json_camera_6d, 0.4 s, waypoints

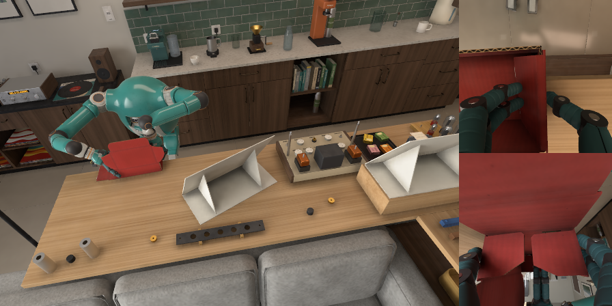R -572 61 1391, 80 37 47, -12 -67 73, 126, tips 0 -81 142, 12 62 146, -12 65 146. L -378 26 1397, 7 73 69, 100 -10 1, 28, tips 0 21 145, 12 -26 147, -12 -24 147. Base. Camera 1854, -7 -73 -68
{"right": {"position": [-0.572, 0.061, 1.391], "rotation": [-0.584, 0.643, 0.495, -0.118, -0.671, 0.732], "gripper": 0.126, "thumb": [0.000, -0.081, 0.142], "index": [0.012, 0.062, 0.146], "middle": [-0.012, 0.065, 0.146]}, "left": {"position": [-0.378, 0.026, 1.397], "rotation": [-0.075, -0.681, 0.728, 0.995, -0.099, 0.010], "gripper": 0.028, "thumb": [0.000, 0.021, 0.145], "index": [0.012, -0.026, 0.147], "middle": [-0.012, -0.024, 0.147]}, "base": [0.000, 0.000, 0.000]}

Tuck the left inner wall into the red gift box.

{"right": {"position": [-0.571, 0.062, 1.390], "rotation": [-0.584, 0.643, 0.495, -0.118, -0.671, 0.732], "gripper": 0.124, "thumb": [0.000, -0.079, 0.143], "index": [0.012, 0.060, 0.147], "middle": [-0.012, 0.063, 0.147]}, "left": {"position": [-0.374, 0.026, 1.397], "rotation": [-0.074, -0.678, 0.731, 0.997, -0.070, 0.037], "gripper": 0.009, "thumb": [0.000, 0.014, 0.143], "index": [0.012, -0.020, 0.146], "middle": [-0.012, -0.017, 0.145]}, "base": [0.000, 0.000, 0.000]}
